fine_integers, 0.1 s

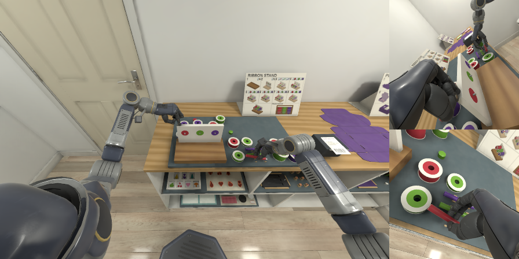R 547 -205 57, -15 11 -98, 98 15 -13, 8, tips 15 39 124, 23 62 126, 6 61 125, -9 41 57, -21 40 52. L 557 213 185, 16 -41 -90, -30 85 -44, 0, tips 21 -44 80, 17 -47 124, 6 -44 74, -10 -40 66, -22 -39 60. Base. Head 14 45. Camera 108 19 629, 68 17 -71, 25 -97 0
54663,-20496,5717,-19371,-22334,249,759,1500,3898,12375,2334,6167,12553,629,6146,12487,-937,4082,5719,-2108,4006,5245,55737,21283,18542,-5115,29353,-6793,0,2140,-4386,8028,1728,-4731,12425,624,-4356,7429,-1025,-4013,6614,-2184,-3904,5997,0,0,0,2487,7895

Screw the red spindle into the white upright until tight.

54448,-18165,6600,-19648,-20341,521,0,1715,5700,11626,2189,5175,12242,522,5142,12075,-948,4106,5678,-2108,4105,5160,55805,21226,17050,-5145,29524,-6540,0,2127,-4444,8081,1801,-4238,12295,605,-4335,7442,-1029,-4015,6601,-2175,-3904,5992,-6,8,1,2481,7896
